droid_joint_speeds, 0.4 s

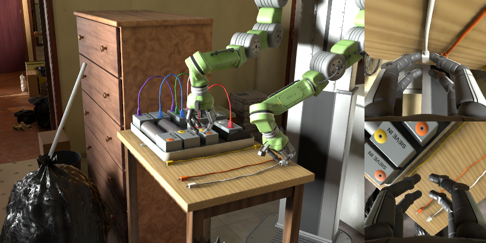R joints 5 6 64 21 42 -131 -66, 510 -260 150, -25 -8 -97, -31 95 1, 14, tips 19 -15 146, 18 15 147, -18 15 146, -18 -15 147. L joints -33 11 39 17 55 -129 150, 324 -3 26, -56 18 -81, -30 -95 0, 13, tips 19 14 146, 18 -15 147, -18 -14 147, -18 15 146. Torso joints 816. Base. Camera 1714 471 636, -79 -53 -31, -56 83 0

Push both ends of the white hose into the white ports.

[-0.01, 0.00, 0.00, 0.00, 0.00, 0.01, 0.02, 0.89, 0.000, 0.000, 0.000, 0.000, 0.000, 0.000, 0.000, 0.000, 0.000, 0.000, 0.000, 0.000, -0.01, -0.10, 0.10, 0.06, 0.03, -0.05, 0.05, 1.00, 0.000, -0.021, -0.011, 0.000, 0.032, -0.016, 0.000, 0.034, -0.017, 0.000, -0.032, -0.015, -0.004, 0.000, 0.000, 0.000]
